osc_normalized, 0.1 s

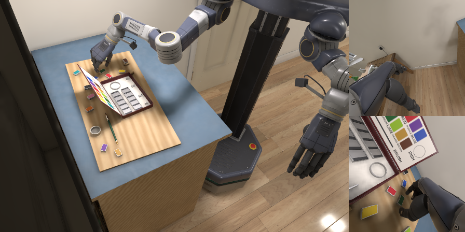R 392 -587 39, -4 -26 -97, 99 -15 -1, 25, tips 15 19 124, 15 75 125, 6 44 74, -10 40 66, -22 39 60. L 537 281 247, 0 0 -100, -100 0 0, 96, tips 15 12 123, 21 -106 124, 4 -106 125, -13 -107 122, -28 -104 102. Base. Camera 1093 145 877, -58 -28 -76, -51 86 8

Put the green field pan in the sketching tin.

[0.001, 0.000, -0.031, 0.000, 0.000, 0.000, 0.46, 0.000, 0.000, 0.000, 0.000, 0.000, 0.000, 0.000, 0.000, 0.000, 0.000, 0.000, 0.000, 0.000, 0.000, 0.000, 0.000, 0.000, 0.000, 0.000, 0.000, 0.000, -1.00, 0.000, 0.000, 0.000, 0.000, 0.000, 0.000, 0.000, 0.000, 0.000, 0.000, 0.000, 0.000, 0.000, 0.000, 0.000, 0.000, 0.000, 0.000]
